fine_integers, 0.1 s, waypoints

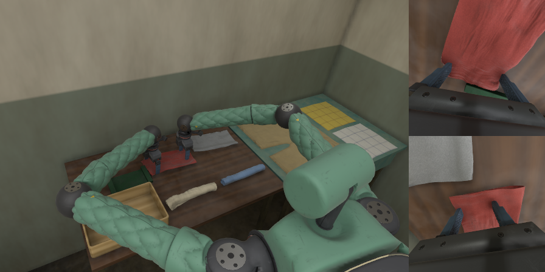R 899 105 15, 2 0 -100, -99 -15 -2, 66. L 858 291 17, 6 2 -100, -96 -27 -6, 110. Camera -224 486 1073, 72 -32 -62, -35 -93 7
89891,10497,1500,-23653,20424,-228,6630,85783,29150,1724,-24634,18645,-491,10961

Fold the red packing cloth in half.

89825,10452,1446,-23577,20344,-400,6624,85682,29181,1900,-24316,18474,-887,10957
